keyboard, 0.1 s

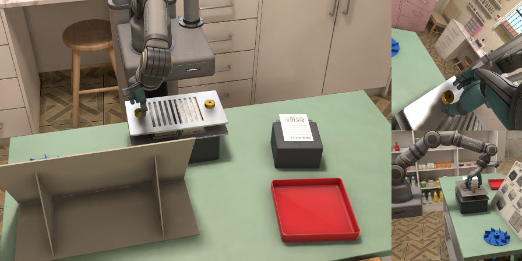R -151 812 1085, 0 100 0, -46 0 89, 46, tips 13 10 105, 20 69 106, 5 68 105. Base. Camera 1748, 0 64 77, 100 0 0

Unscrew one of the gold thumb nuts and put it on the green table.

> f3 x7 thumb 0 2 0 index 0 -4 0 middle 0 -2 0
